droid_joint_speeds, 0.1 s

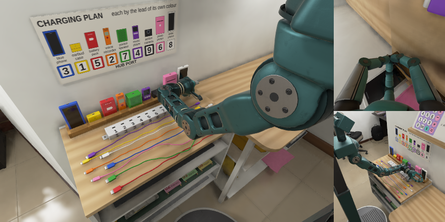R joints 8 32 54 -89 -80 -42, 613 -285 45, 46 -74 -49, 51 67 -54, 3, tips 0 -7 149, 10 6 152, -9 5 150. Torso joints 632. Base. Camera 10 283 592, 61 -42 -67, -55 -83 1

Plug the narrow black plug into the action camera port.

[-0.01, 0.08, -0.18, -0.02, -0.01, 0.11, 1.00, 0.000, 0.000, 0.000, 0.000, 0.000, 0.000, 0.000, 0.000, 0.000, 0.000, 0.000, 0.000, 0.00]
